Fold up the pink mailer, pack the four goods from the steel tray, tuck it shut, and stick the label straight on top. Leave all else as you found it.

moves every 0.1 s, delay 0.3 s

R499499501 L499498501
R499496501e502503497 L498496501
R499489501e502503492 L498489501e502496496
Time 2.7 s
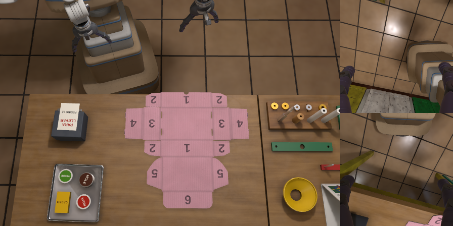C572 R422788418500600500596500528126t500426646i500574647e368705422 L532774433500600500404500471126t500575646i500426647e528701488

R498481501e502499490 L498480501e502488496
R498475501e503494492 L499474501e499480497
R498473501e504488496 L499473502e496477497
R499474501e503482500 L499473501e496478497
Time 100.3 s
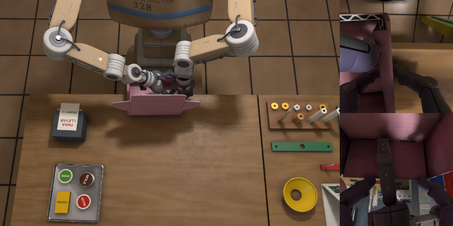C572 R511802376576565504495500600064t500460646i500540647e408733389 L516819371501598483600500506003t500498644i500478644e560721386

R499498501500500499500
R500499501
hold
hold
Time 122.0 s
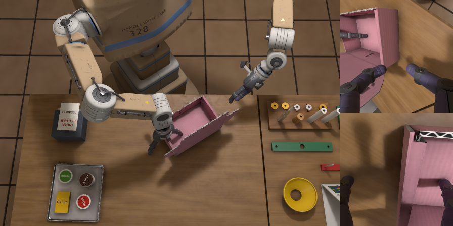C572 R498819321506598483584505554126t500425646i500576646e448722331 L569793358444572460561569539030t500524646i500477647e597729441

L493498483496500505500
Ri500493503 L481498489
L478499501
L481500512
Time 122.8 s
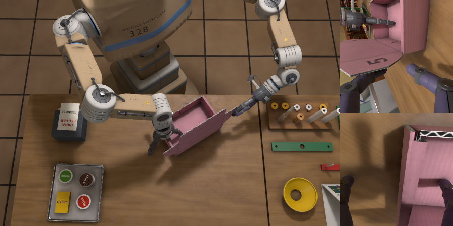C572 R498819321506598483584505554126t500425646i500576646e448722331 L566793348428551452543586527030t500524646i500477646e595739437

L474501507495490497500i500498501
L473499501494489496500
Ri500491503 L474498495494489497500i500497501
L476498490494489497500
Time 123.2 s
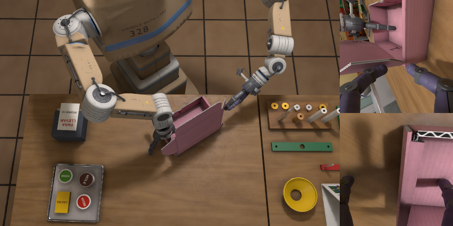C572 R498819322506598483584505554126t500425646i500575646e448722331 L558794353436550442543586527028t500524646i500479646e601744451

L479498485495487498500i500496501
Ri500491504 L481497483496486501500
L487497488498490501500i500496501
L494498495
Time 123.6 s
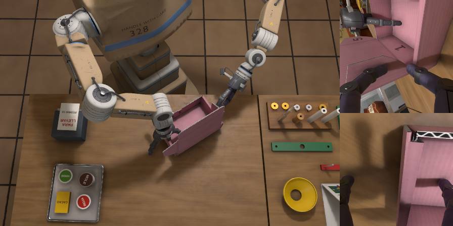C572 R498819322506598483584505554126t500426646i500575646e448722331 L549794350450547428543586527028t500524646i500479646e600749452

Ri500490504 Li500495501
hold
Ri500489504
L497498493500495503500
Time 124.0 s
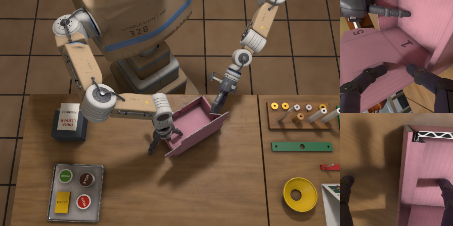C572 R498819322506598483584505554126t500426646i500575646e448722331 L545793346458545421538587530029t500524646i500478646e599751450

L495498483500489506500
L496498478500488506500
L499498478500490505500
Ri500489504 L502500483500493503500i500497501
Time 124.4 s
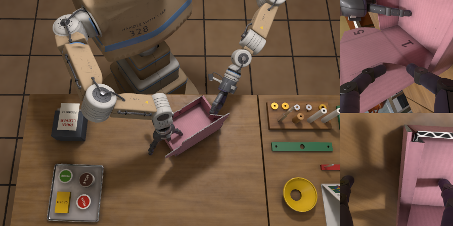C572 R498819322506598483584505554126t500426646i500575647e448722331 L545793344459545420536588531030t500524646i500477646e598752450

L502500487500495502500
Ri500488504 L502499492i500498501
Le499497497
L500499500
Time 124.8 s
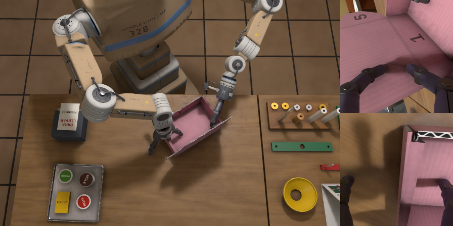C572 R498819322506598483584504554126t500426646i500575646e448722331 L545793335468542415524590535031t500524646i500476647e594755444

Li500498501
Li500499501
hold
L499499502
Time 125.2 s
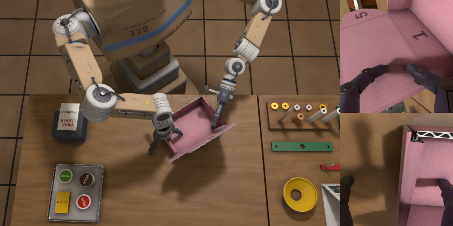C572 R498819322506598483584504554126t500426646i500575647e448722331 L545793333470542414523591536031t500524646i500476647e594755442

L498500504500501500500
Ri500488504 L495500513500504498500
L493501522500508496500i500501499
Ri500487504 L493500527500510495500
L496500529501511495500
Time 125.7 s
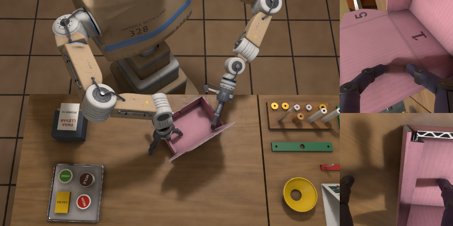C572 R498819322506598483584504554126t500426646i500575646e448722331 L545793335469542415524591535032t500524646i500475648e595755444

L505500525501512496500
L515500521502512497500
L527498522503512499500e512481519
L535498524503513500500
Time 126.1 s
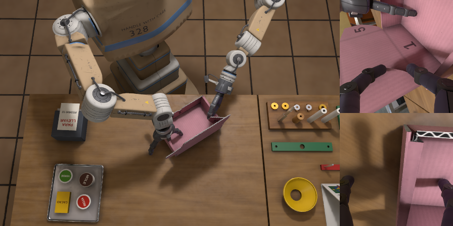C572 R498819322506598483584504554126t500426646i500574646e448722331 L543794347460545420535588532030t500524646i500477647e599752452

Ri500487504 L529498519501513499500
L516498512498514498500
L503499507492516494500
L497500506485519489500
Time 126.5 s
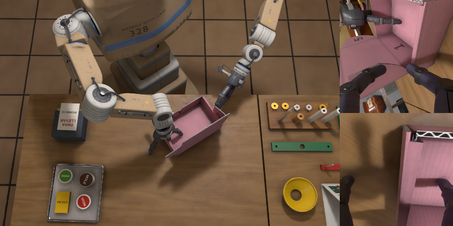C572 R498819322506598483584504554126t500426646i500574646e448722331 L555794356447548430542587527030t500524646i500477647e603746460

L495501507477522486500
L494501508471524484500
L493502509466524482500
L493501509464523482500
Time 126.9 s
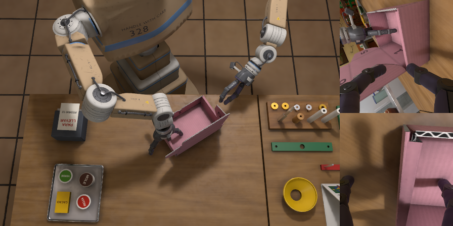C572 R499819322506598483584504554126t500426646i500574646e448722331 L556794360437545437554584507031t500524646i500477647e603745459

Ri500487505 L493501509463521483500
L493502509463518484500
L494502508467514486500
L495502506472511488500
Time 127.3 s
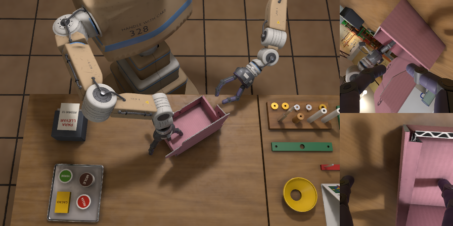C572 R499819322506598483584504554126t500426646i500574646e448722331 L553794364424532444564552443031t500524646i500477647e603747458

L495502504480508492500
L495503501489504496500e498502494
L490505496495502498500
L483506491
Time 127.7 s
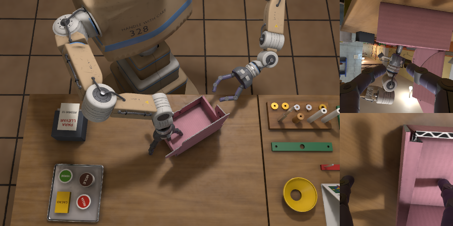C572 R498819322506598483584504554126t500426646i500574647e448722331 L551795367419523446557511419031t500524646i500477647e602749458

L480507488
L481507488
L487504493
hold
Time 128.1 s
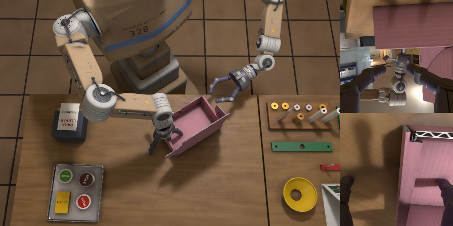C572 R498819322506598483584504554126t500426646i500574647e448722331 L546798365417521448553499415031t500524646i500477647e600752453

L499499500
hold
R497505500t500503500i500487503
R497502500t500512500i500485501 L501501501
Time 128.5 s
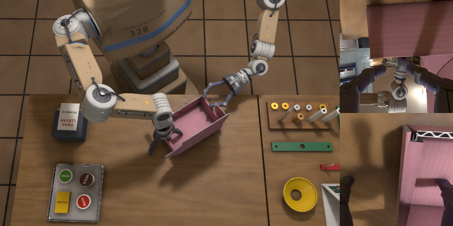C572 R498819322506598483584504554126t500426646i500574647e448722331 L542800362417521448553499415031t500524646i500477647e599753451

R497497500t500512500i500487500e511494506 L503503501500501500500
R496488500t500510500i500486501 L502504501
R497480501498500503500t500507500i500486501 L500504501
R497467504i500488500 L498504501
R495456506t500504500i500488500 L498504501
